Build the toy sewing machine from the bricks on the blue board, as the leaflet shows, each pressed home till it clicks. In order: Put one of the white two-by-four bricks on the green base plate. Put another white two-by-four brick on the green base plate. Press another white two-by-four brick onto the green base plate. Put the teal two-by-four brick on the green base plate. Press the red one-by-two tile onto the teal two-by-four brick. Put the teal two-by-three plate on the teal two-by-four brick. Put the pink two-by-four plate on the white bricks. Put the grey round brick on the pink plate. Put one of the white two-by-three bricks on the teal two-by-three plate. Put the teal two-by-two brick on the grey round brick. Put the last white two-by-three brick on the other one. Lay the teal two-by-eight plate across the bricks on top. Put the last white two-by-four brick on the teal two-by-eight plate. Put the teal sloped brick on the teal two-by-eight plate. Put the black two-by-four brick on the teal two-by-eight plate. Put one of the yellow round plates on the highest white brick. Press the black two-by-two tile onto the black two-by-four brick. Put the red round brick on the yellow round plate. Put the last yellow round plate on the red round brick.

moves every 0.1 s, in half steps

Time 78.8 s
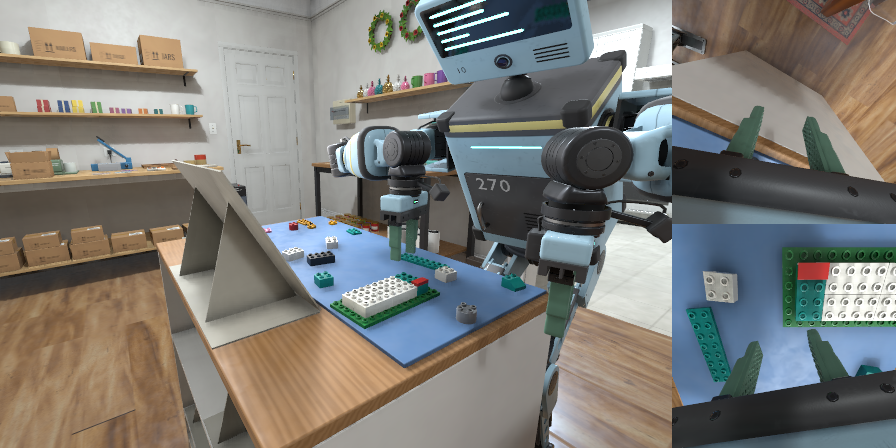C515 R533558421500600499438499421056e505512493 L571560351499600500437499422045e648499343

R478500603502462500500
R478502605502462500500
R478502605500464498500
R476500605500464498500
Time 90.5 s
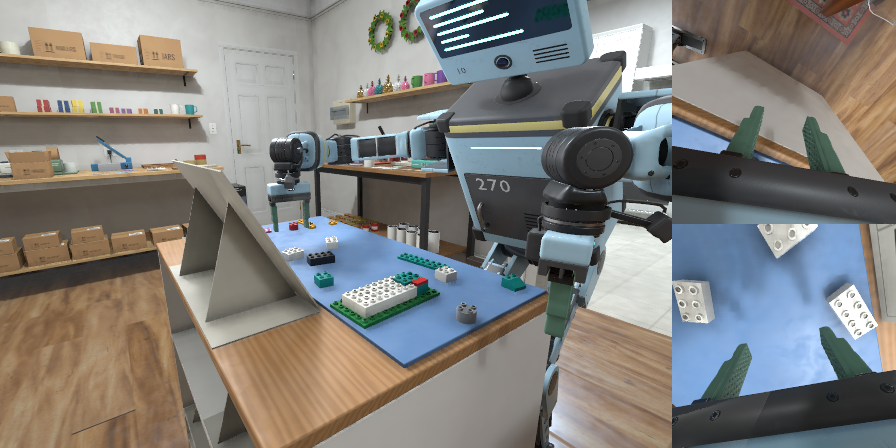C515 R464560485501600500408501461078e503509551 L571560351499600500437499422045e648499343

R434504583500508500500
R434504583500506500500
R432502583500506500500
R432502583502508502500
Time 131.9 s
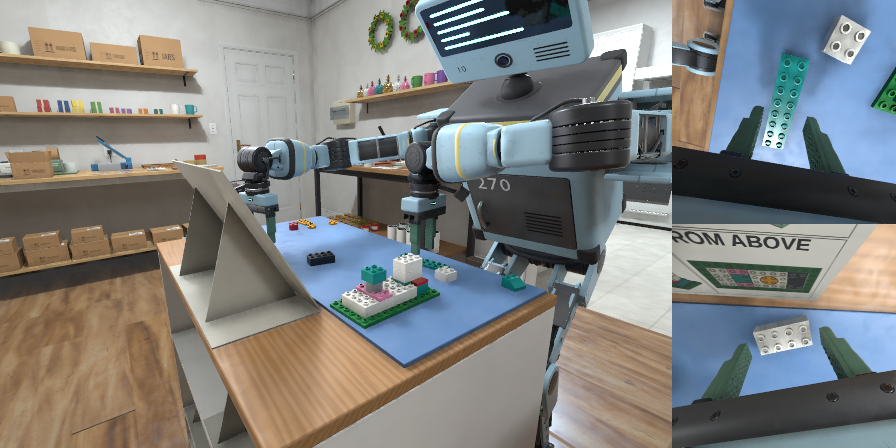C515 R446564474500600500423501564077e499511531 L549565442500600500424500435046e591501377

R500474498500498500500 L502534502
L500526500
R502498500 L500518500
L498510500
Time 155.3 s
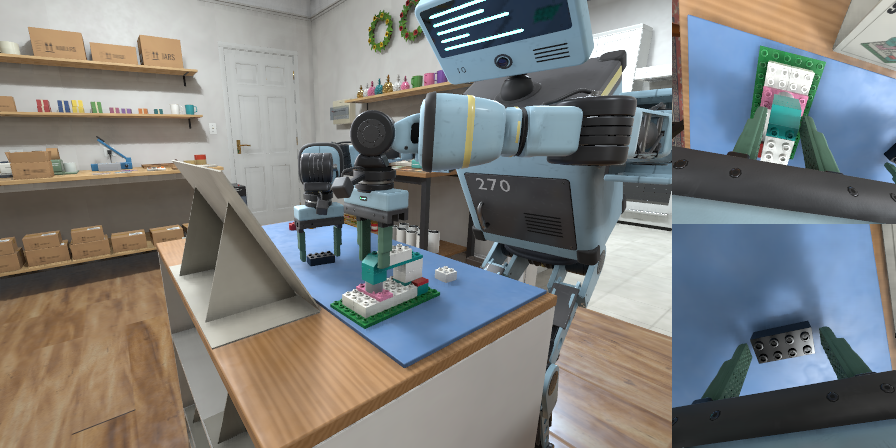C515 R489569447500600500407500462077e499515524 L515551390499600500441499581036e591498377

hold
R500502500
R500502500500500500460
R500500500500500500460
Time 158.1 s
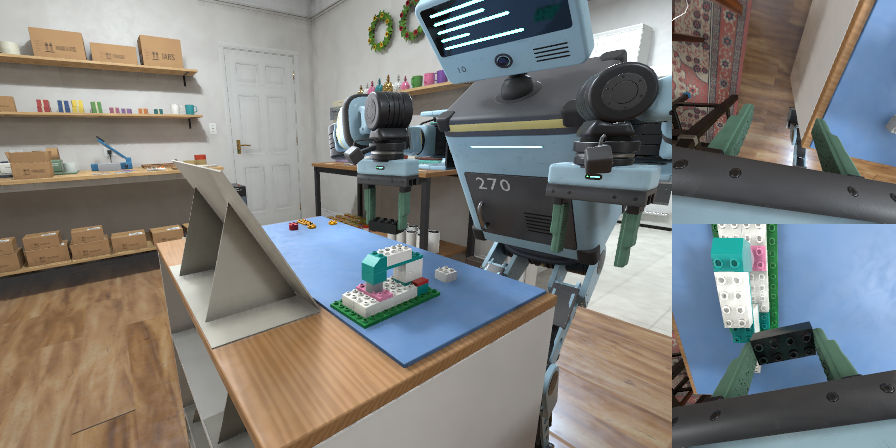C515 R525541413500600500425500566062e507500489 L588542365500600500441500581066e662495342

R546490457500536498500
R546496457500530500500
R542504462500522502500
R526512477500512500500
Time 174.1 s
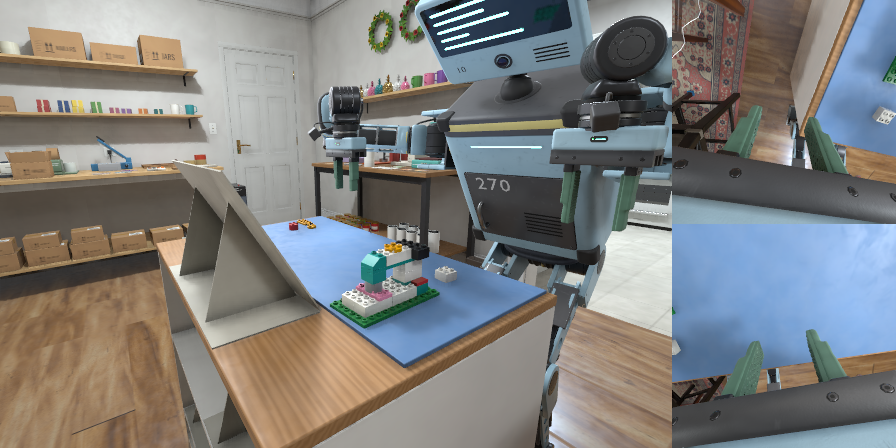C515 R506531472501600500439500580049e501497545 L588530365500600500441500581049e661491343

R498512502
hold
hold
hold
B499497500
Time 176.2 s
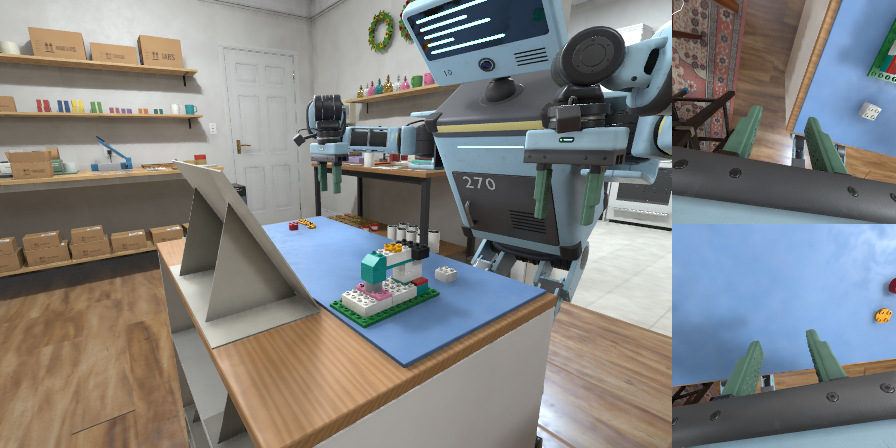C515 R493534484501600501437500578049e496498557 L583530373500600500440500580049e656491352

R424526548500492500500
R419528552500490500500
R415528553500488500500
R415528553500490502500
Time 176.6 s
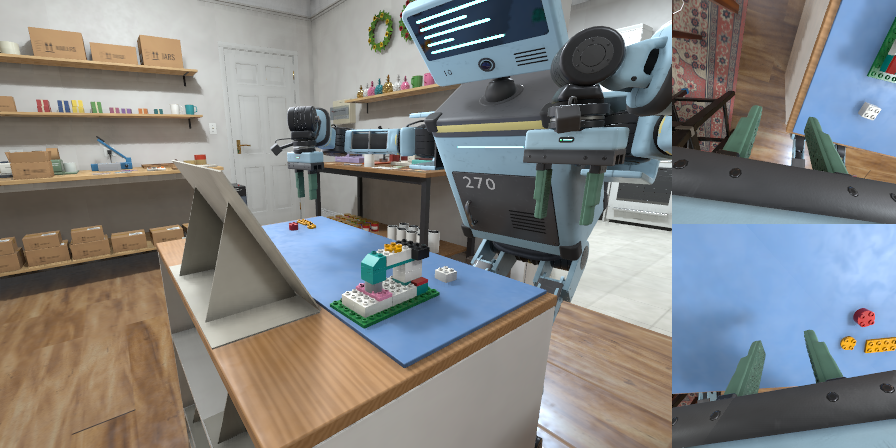C515 R475540495501600500431501573045e498501565 L583530373500600500440500580049e656491352

R415528555500490502500
R415528555500490502500e508502517
R415528553500490500500e505502510
R415528553500490500500e500504500
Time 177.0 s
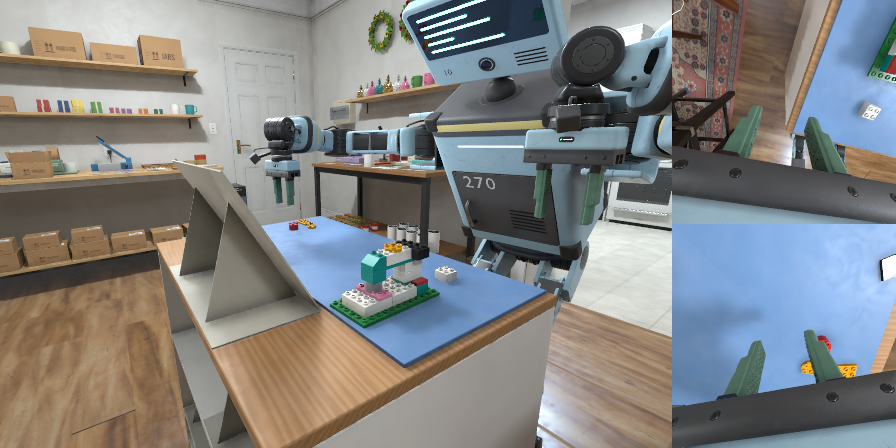C515 R457546506501600500426501568045e500502569 L583530373500600500440500580049e656491352

R415530553502488502500e497504494
R415528553502488502500
R415526551500490502500
R415528553500490502500
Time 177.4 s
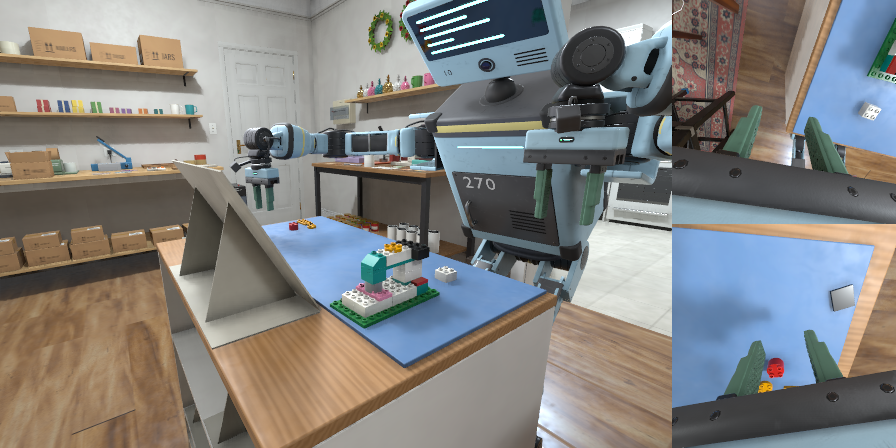C515 R439552518501600501421500562045e499504566 L583530373500600500440500580049e656491352

R417528551500490502500
R422526548500490502500
R436526539500492500500
R452526527
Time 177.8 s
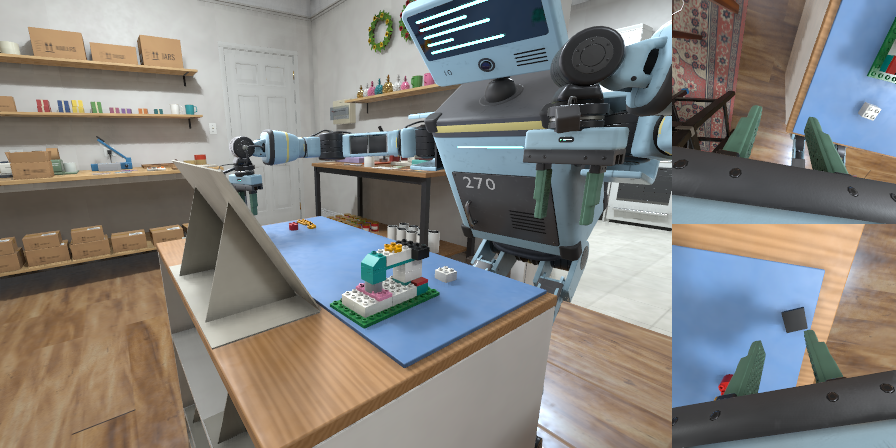C515 R424558528501600500417501556045e495505556 L583530373500600500440500580049e656491352

R471524515500498502500
R486520505
R496512500
hold
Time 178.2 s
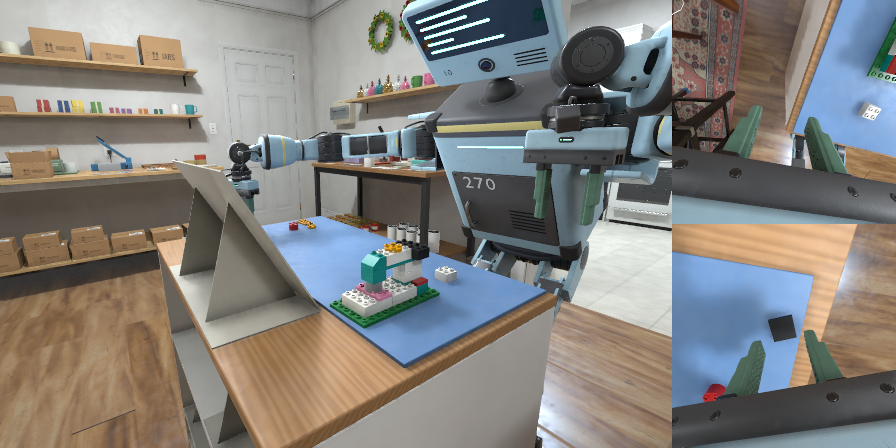C515 R421562529501600500417500556045e494507552 L583530373500600500440500580049e656491352

hold
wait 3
R500498498
hold
R500500498
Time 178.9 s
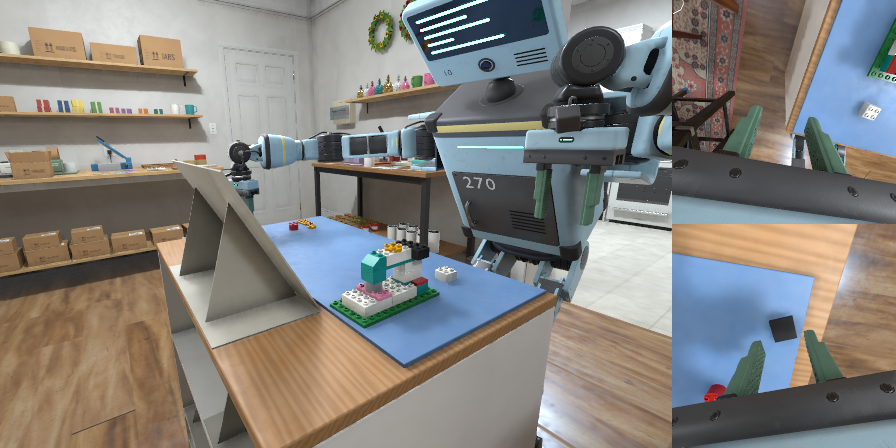C515 R421562529500600501417500556045e494507552 L583530373500600500440500580049e656491352

hold
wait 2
R502516500
R502532500500498500500
R500538502
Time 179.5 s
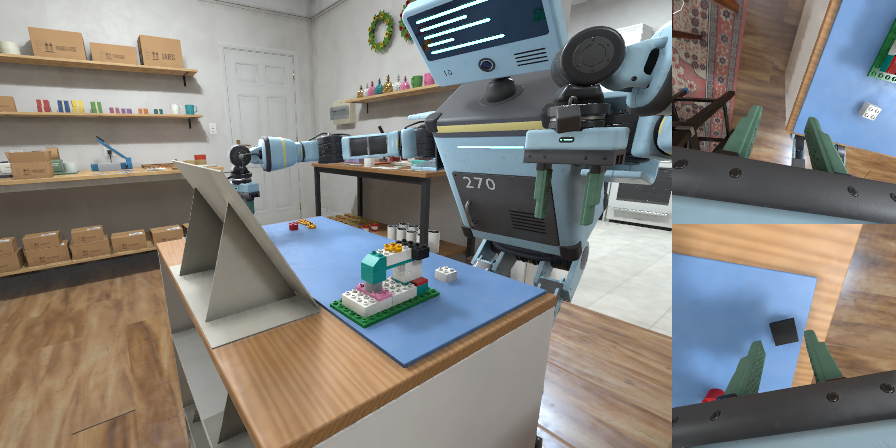C515 R421565528500600501417500556045e494508552 L583530373500600500440500580049e656491352

R500536500
R500526500
R500516500
R500506500
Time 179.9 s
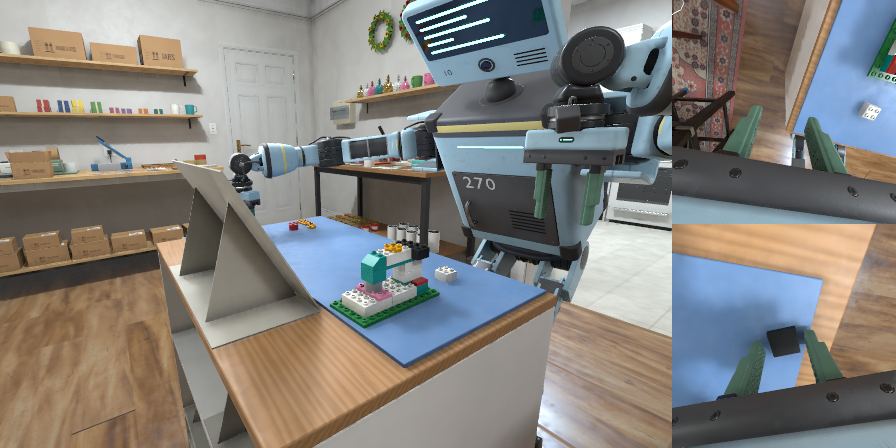C515 R421571529500600501417500555045e494511551 L583530373500600500440500580049e656491352

R500504500
hold
hold
R500500500500500500483
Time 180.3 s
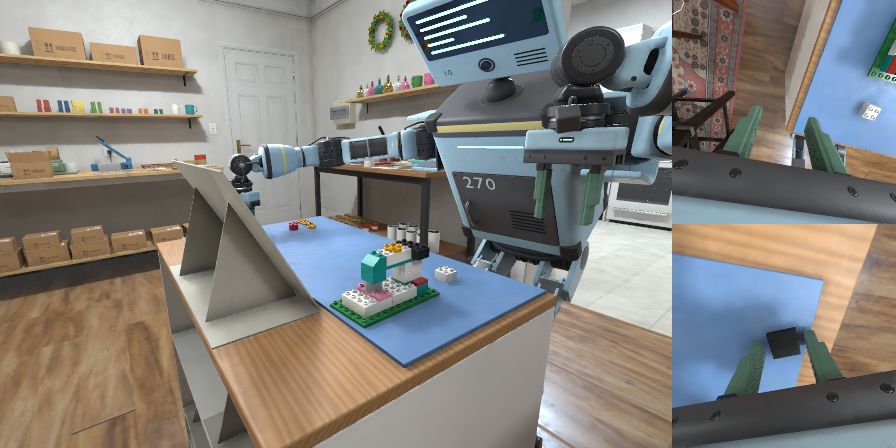C515 R421571529500600500417500555045e494511551 L583530373500600500440500580049e656491352

hold
hold
hold
R502498500
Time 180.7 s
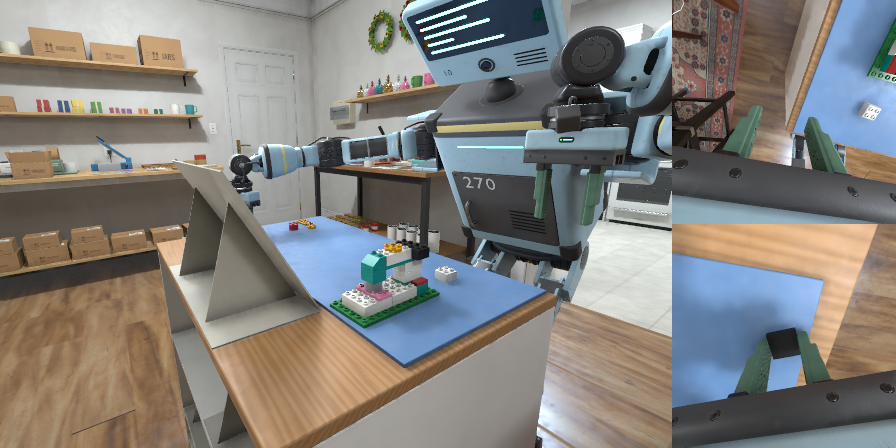C515 R421571529500600500417500555031e494511551 L583530373500600500440500580049e656491352

R502486500500500500496
R504472496
R521462474500502500500
R543460451500504500500
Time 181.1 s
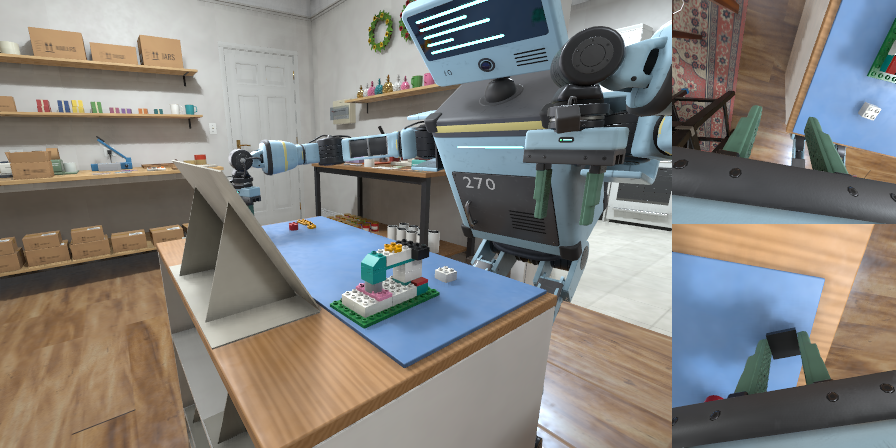C515 R423566526500600500417500556031e495509554 L583530373500600500440500580049e656491352

R560468434500504500500
R569478425500506498500
R574484418500506498500e503494512
R574486418500506498500e500494502
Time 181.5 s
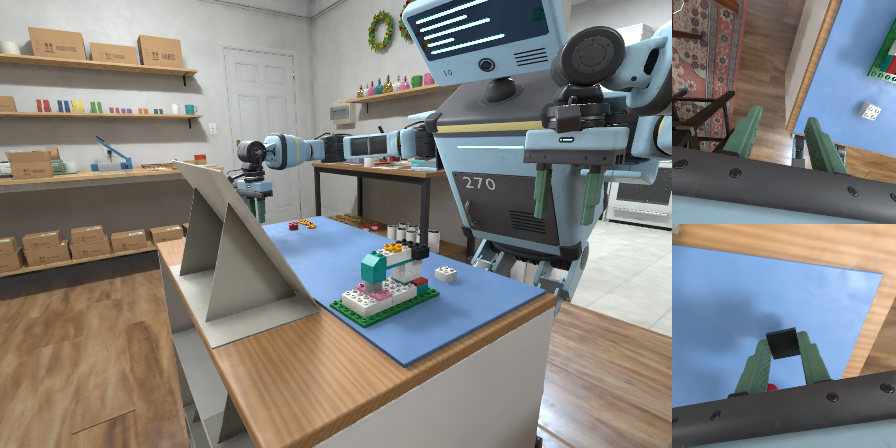C515 R437560511500600501419499559031e497507560 L583530373500600500440500580049e656491352

R574486416500508500500e500494496
R574486416498508500500
R574484416498506498500
R574484418500506498500
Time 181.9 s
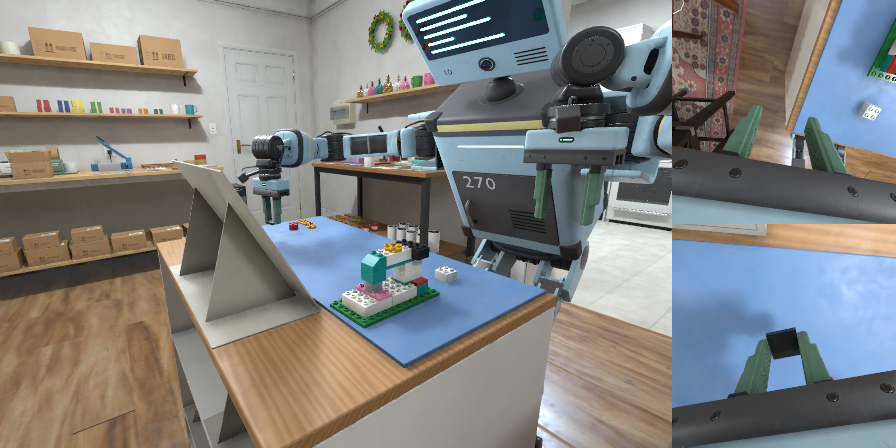C515 R453557493500600501422500563031e496507557 L583530373500600500440500580049e656491352

R574484418500506498500
R572484418500506500500
R572484418500506500500
R574484418500506500500e491494449
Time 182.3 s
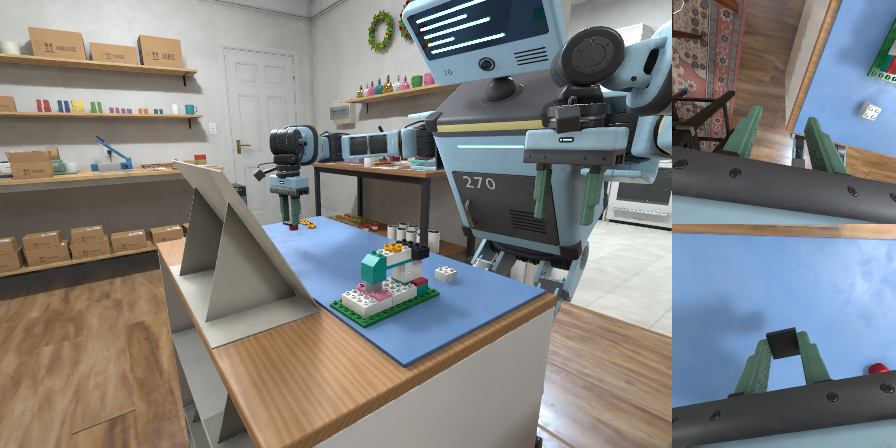C515 R469554476500600501425499567031e494507548 L583530373500600500440500580049e656491352

R574484418500506498500e492492442
R572484418500506498500e494492436
R572484418500506500500
R574484418500506500500
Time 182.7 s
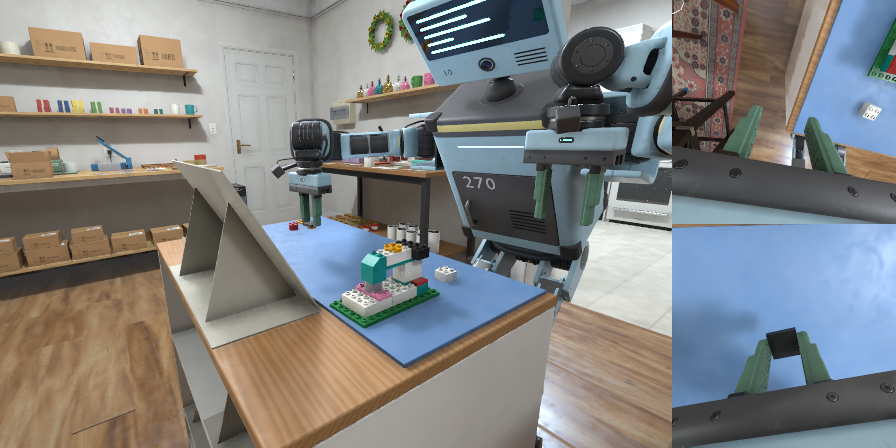C515 R485550459500600501429499570031e492505534 L583530373500600500440500580049e656491352

R574482418498506500500
R572484420498506500500
R572484420500506500500
R574484418500506498500
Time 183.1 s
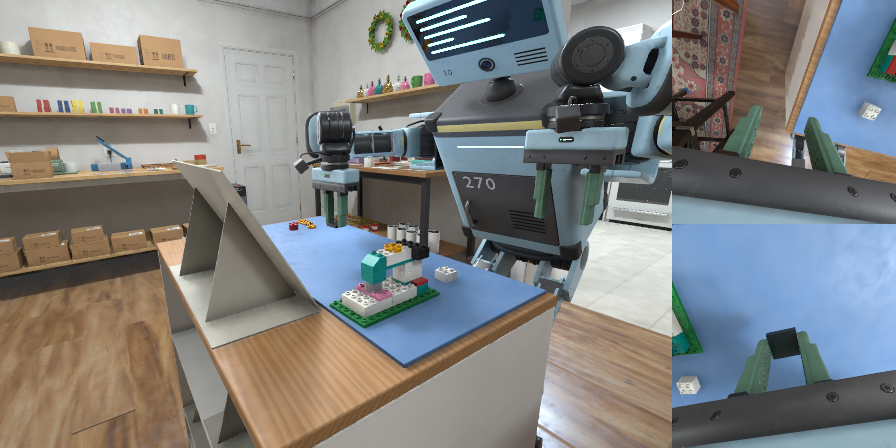C515 R501547441500600501432499573031e494504517 L583530373500600500440500580049e656491352

R574484418498508500500
R572484418498508500500
R572484420500506500500
R572486420500506500500e542480413
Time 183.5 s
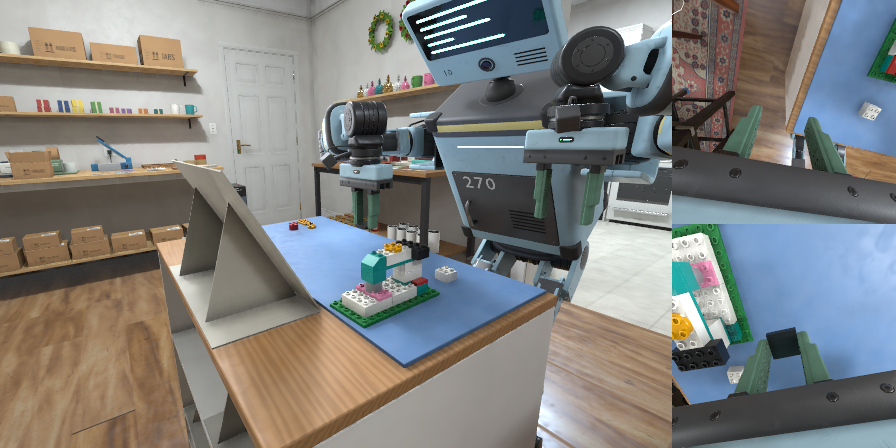C515 R517543424501600501436500577031e500502497 L583530373500600500440500580049e656491352

R572486420498506500500
R569486423498506500500
R560492434
R545502449500502500500
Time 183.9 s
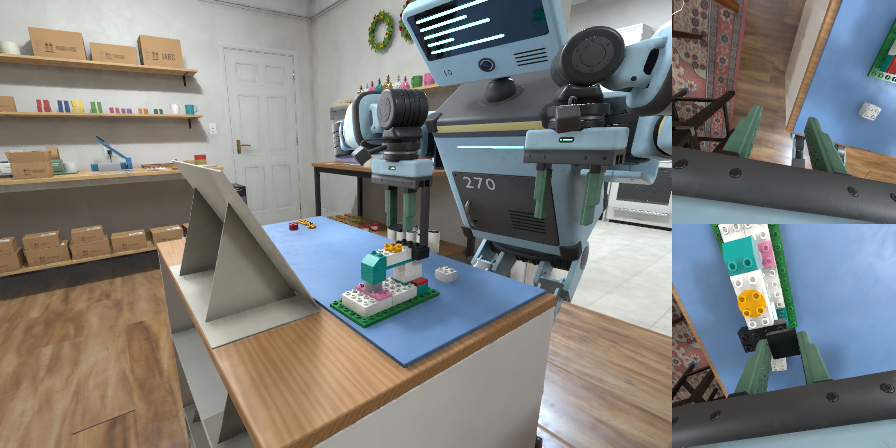C515 R531541408501600501439500579031e511499481 L583530373500600500440500580049e656491352

R525512471
R509518489
hold
R500504500
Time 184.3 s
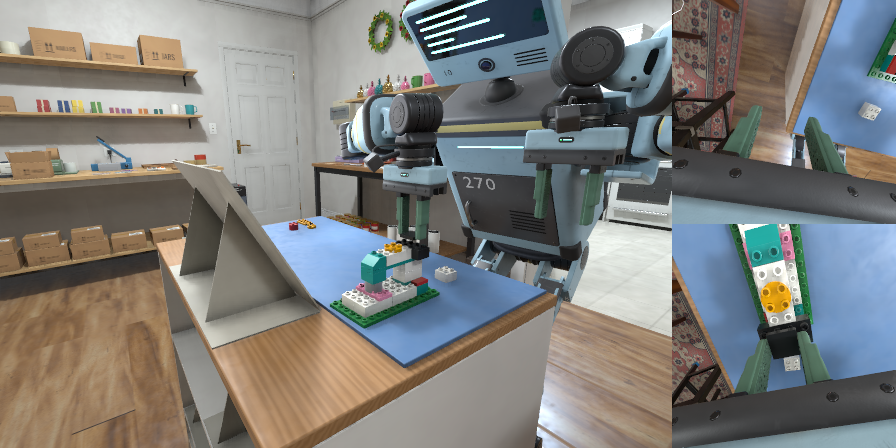C515 R535543404501600501439500580031e514500477 L583530373500600500440500580049e656491352

hold
hold
R498506502
R496510504498502502500
R498512504
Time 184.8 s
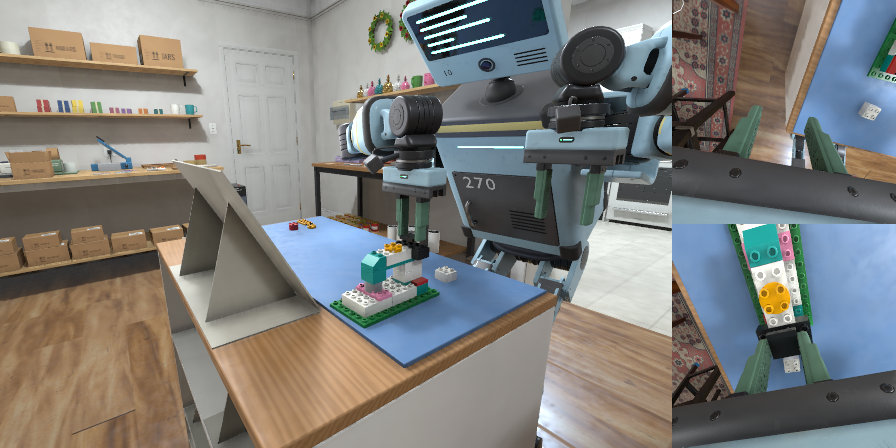C515 R534544404500600500440500580031e514501478 L583530373500600500440500580049e656491352

R500510502
R500510500
hold
R500504500
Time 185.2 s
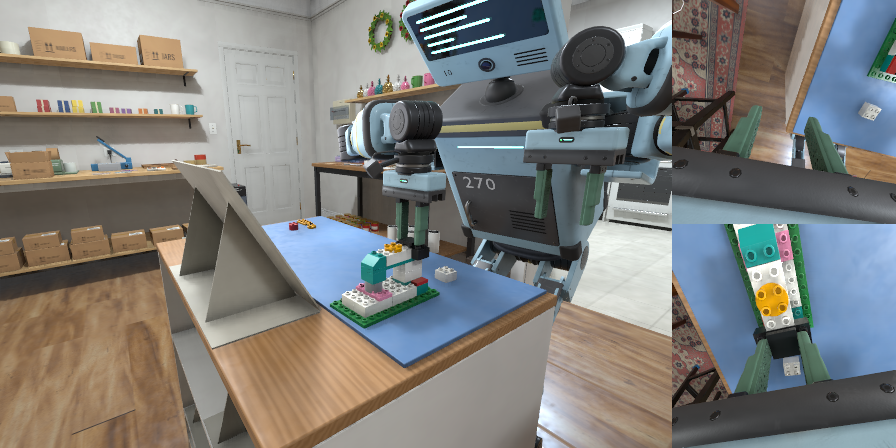C515 R535546404500600500440500580031e513502478 L583530373500600500440500580049e656491352

R500502500
hold
hold
R500502500
R500502500500498500500
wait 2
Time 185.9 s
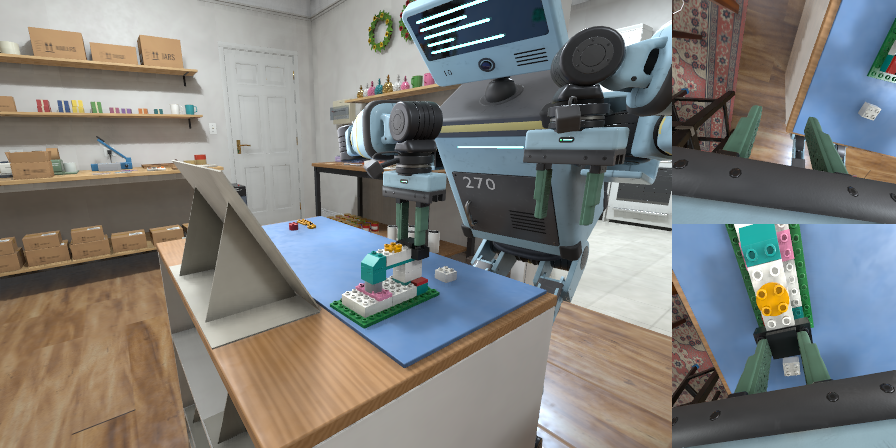C515 R535546404500600500439500580031e513502478 L583530373500600500440500580049e656491352

hold
R500500500500500500510
R500500500500500500506
hold
hold
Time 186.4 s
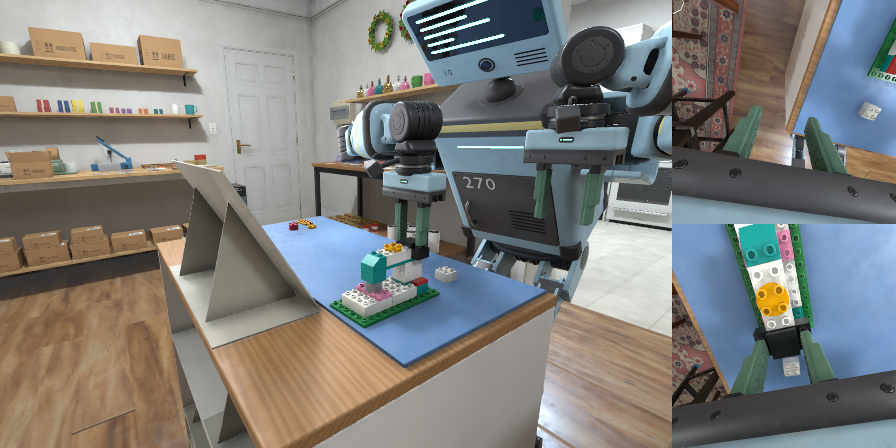C515 R535546404500600500439500580037e513502478 L583530373500600500440500580049e656491352

R500498500
R500490500
R500484500
R500488500
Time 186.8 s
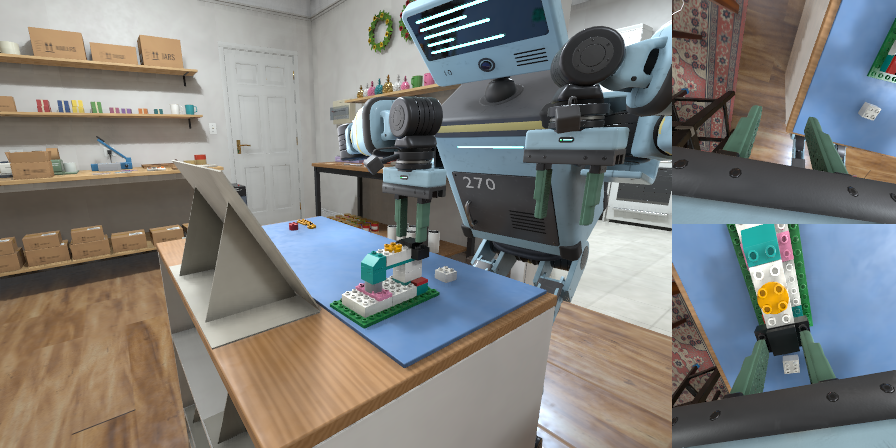C515 R535544404500600500439500580037e513501478 L583530373500600500440500580049e656491352

hold
hold
R500500500500500500472
hold
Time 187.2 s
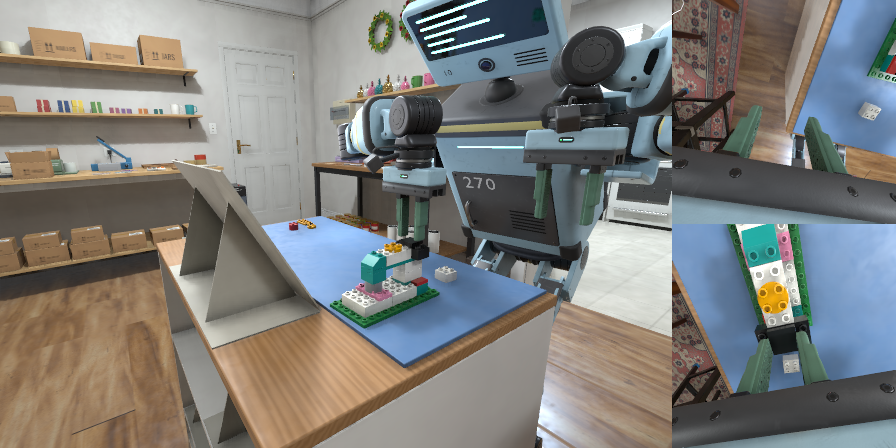C515 R535544404500600500439500580021e513500478 L583530373500600500440500580049e656491352

hold
hold
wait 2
R500502500
R500506500
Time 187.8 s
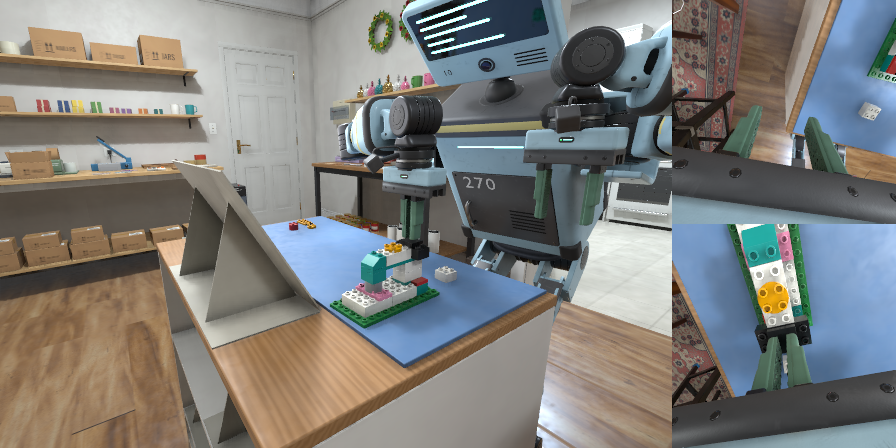C515 R535544404500600500439500580008e513500478 L583530373500600500440500580049e656491352

R500510500
R500512500
R500514500
R500518500
